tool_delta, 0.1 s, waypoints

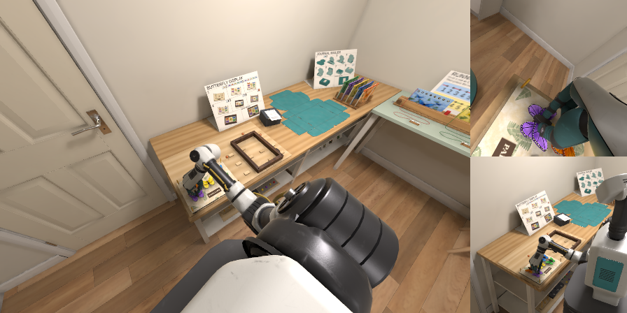R -183 687 377, -1 100 -1, -83 -2 -56, 1, tips 15 35 124, 16 58 125, 7 45 62, -10 43 55, -22 42 51. Base. Head -46 49. Camera 739, 0 75 66, 100 0 0

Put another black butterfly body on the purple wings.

R500500500500500500499t499500500i500499500m500500500r500499500l500500500 B500500500 E502500
